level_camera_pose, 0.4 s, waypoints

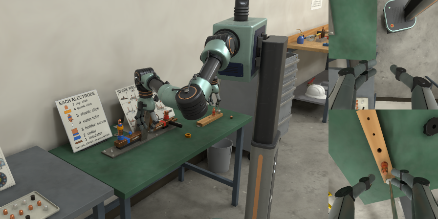R 338 827 2247, 9 99 5, -56 0 83, 35, tips 0 -26 146, 12 26 147, -12 25 146. L -79 625 1399, 2 100 1, 76 -1 -65, 29, tips 0 24 145, 12 -22 146, -12 -22 146. Base. Camera 940, 0 36 93, 100 1 0
R585707812509599505444500583035t500500500i500500500m500500500 L480656600502600501576499435029t500500500i500500500m500500500 B500500500

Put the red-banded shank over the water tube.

R585720812509599505444500583035
